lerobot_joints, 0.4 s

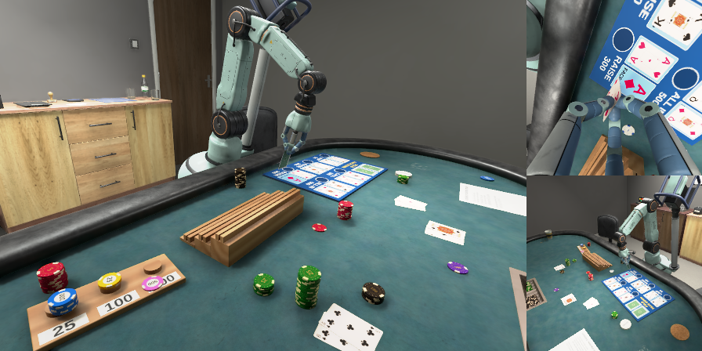R joints 0 -8 123 1 67 4, 269 5 880, -27 2 -96, 96 -8 -27, 0, tips 0 -8 147, 7 4 147, -7 5 147. Torso joints 94. Base. Camera 774 -858 1148, -55 76 -35, 80 60 5
{"j1.pos": -0.1, "j2.pos": -7.5, "j3.pos": 123.1, "j4.pos": 1.1, "j5.pos": 67.3, "j6.pos": 4.0, "grip.pos": 0, "thumb_x.pos": 0.0, "thumb_y.pos": -8.4, "thumb_z.pos": 146.8, "index_x.pos": 7.0, "index_y.pos": 4.4, "index_z.pos": 146.5, "middle_x.pos": -6.5, "middle_y.pos": 4.6, "middle_z.pos": 146.7, "t1.pos": 94.3, "forward.pos": 0.0, "left.pos": 0.0, "turn_left.pos": 0.0}

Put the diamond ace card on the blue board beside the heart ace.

{"j1.pos": -2.0, "j2.pos": -4.4, "j3.pos": 124.6, "j4.pos": 2.2, "j5.pos": 64.5, "j6.pos": 5.7, "grip.pos": 0, "thumb_x.pos": 0.0, "thumb_y.pos": -4.6, "thumb_z.pos": 145.2, "index_x.pos": 3.3, "index_y.pos": 1.4, "index_z.pos": 144.3, "middle_x.pos": -3.4, "middle_y.pos": 2.3, "middle_z.pos": 144.7, "t1.pos": 94.3, "forward.pos": -0.1, "left.pos": 0.0, "turn_left.pos": 0.0}
